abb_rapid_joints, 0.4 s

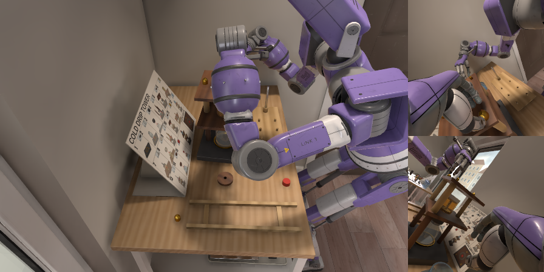R joints 29 31 42 120 100 -88 -43, 407 -294 198, 38 47 -80, 50 63 60, 34, tips 15 22 125, 23 71 126, 7 71 125, -10 40 66. L joints 108 27 -40 112 105 -99 -10, 389 17 335, 0 0 -100, 12 99 0, 26, tips 15 -26 125, 24 -67 126, 7 -67 126, -10 -40 65. Torso joints 363. Base. Camera 425 774 827, 8 -73 -68, -100 -6 -5
T_ROB_R: MoveAbsJ [28.7,30.9,41.9,120.1,100.2,-88.1,-42.9], vmax, fine, tool0;
T_ROB_R: g_MoveTo 34.1;
T_ROB_R: Set_thumb [14.9,22.0,124.5];
T_ROB_R: Set_index [23.4,71.0,125.7];
T_ROB_R: Set_middle [6.5,71.2,125.4];
T_ROB_R: Set_ring [-10.0,40.3,65.7];
T_ROB_L: MoveAbsJ [108.5,26.7,-40.1,112.2,104.7,-98.7,-10.1], vmax, fine, tool0;
T_ROB_L: g_MoveTo 26.3;
T_ROB_L: Set_thumb [14.5,-25.9,124.6];
T_ROB_L: Set_index [23.7,-67.3,125.8];
T_ROB_L: Set_middle [6.9,-67.2,125.7];
T_ROB_L: Set_ring [-9.6,-40.0,65.0];
Set_torso [362.9];
Set_base [0.0,0.0,0.0];

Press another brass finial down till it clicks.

T_ROB_R: g_MoveTo 34.3;
T_ROB_R: Set_thumb [15.1,21.9,124.5];
T_ROB_R: Set_middle [6.5,71.7,125.3];
T_ROB_R: Set_ring [-10.0,39.9,65.4];
T_ROB_L: MoveAbsJ [109.0,25.1,-41.1,111.9,103.7,-98.1,-9.2], vmax, fine, tool0;
T_ROB_L: g_MoveTo 25.6;
T_ROB_L: Set_thumb [14.5,-25.8,124.6];
T_ROB_L: Set_index [24.1,-67.0,125.8];
T_ROB_L: Set_middle [5.9,-67.2,125.7];
T_ROB_L: Set_ring [-9.6,-40.0,65.8];
